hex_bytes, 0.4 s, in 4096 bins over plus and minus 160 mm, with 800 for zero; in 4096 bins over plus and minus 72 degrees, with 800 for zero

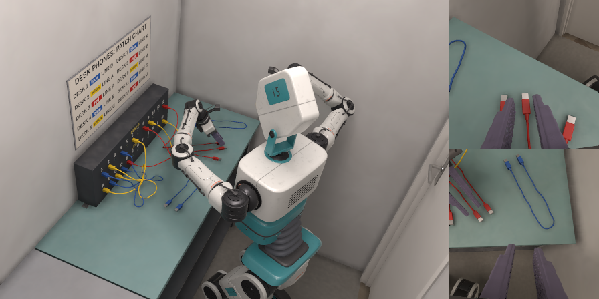R 328 1257 1732, -34 91 22, 53 0 85, 28. L 147 1415 1660, 54 82 19, 33 0 -95, 28. Camera 1472, 8 66 75, 99 -12 0

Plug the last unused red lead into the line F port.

800800800800800800C8273B80496D7DB801833C8C
